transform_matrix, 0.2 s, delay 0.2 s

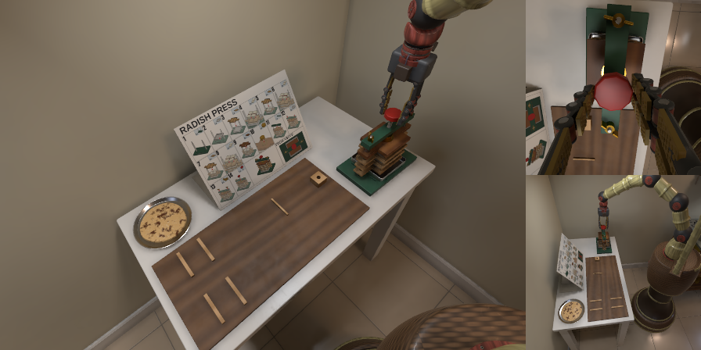R 699 1 240, 1 1 -100, -72 -69 -1, 48. Camera 47 335 801, 62 6 -78, -1 -100 -8
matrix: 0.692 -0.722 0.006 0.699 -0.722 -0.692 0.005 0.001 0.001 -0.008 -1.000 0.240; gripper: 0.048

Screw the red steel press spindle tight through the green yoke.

matrix: -0.228 -0.974 0.009 0.699 -0.974 0.228 0.010 0.000 -0.012 -0.007 -1.000 0.239; gripper: 0.043
